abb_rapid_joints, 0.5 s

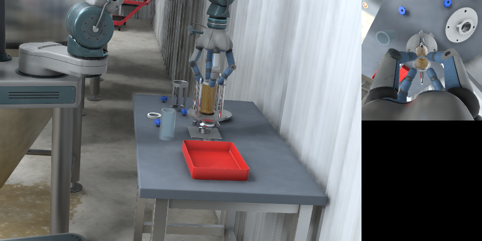R joints 51 -54 22 101 0 57 18, 555 -109 183, 0 0 -100, 97 -26 0, 43, tips 0 -30 158, 30 0 158, 0 32 158, -33 0 158. Torso joints 586. Camera -151 -1603 577, 36 88 -31, 93 -35 10
MoveAbsJ [51.0,-53.9,21.9,100.8,-0.2,57.4,18.0], vmax, fine, tool0;
g_MoveTo 43.3;
Set_thumb [0.0,-30.0,157.9];
Set_index [30.0,0.0,158.0];
Set_middle [0.0,32.3,158.1];
Set_ring [-32.5,0.0,157.9];
Set_torso [586.5];

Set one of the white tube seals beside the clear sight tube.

MoveAbsJ [50.7,-53.4,20.5,99.9,-0.2,59.6,17.9], vmax, fine, tool0;
g_MoveTo 27.4;
Set_thumb [0.0,-25.3,155.2];
Set_index [20.5,0.0,154.4];
Set_middle [0.0,23.0,154.2];
Set_ring [-23.5,0.0,154.9];
